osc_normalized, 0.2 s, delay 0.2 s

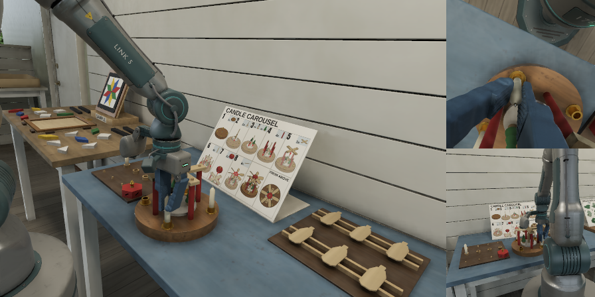R 332 -186 91, 0 0 -100, 14 99 0, 12. Base. Camera -133 -573 442, 84 44 -31, 48 -87 7

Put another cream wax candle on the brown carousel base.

[0.002, 0.000, -0.004, 0.000, 0.000, 0.000, 1.00, 0.000, 0.000, 0.000]
